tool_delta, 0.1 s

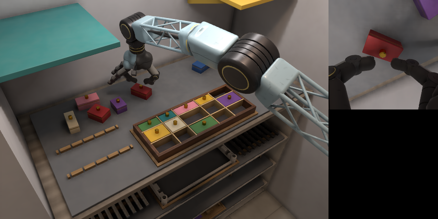R -100 712 962, 1 99 15, -99 -2 15, 27, tips 0 -27 158, 30 124 157, 0 24 160, -30 125 157. Camera 793, 0 67 74, 100 0 0

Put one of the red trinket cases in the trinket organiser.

R501500510500500500497t500502500i500499500m500497500r500499500
